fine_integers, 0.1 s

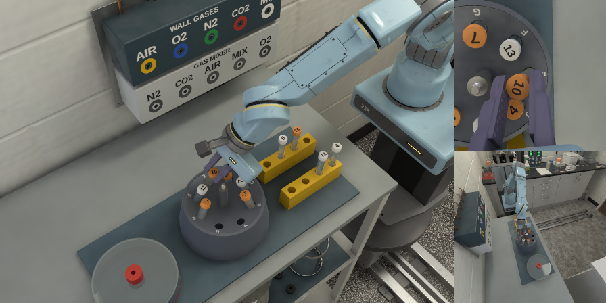R 730 -15 163, 54 -21 -82, 15 -93 34, 19. Base. Camera 1033 479 966, -35 -50 -79, -82 58 -1
72992,-1452,16328,27246,3458,7625,1922,0,0,0

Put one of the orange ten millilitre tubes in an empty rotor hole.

72995,-2313,14027,27253,3464,7633,0,0,-3,0
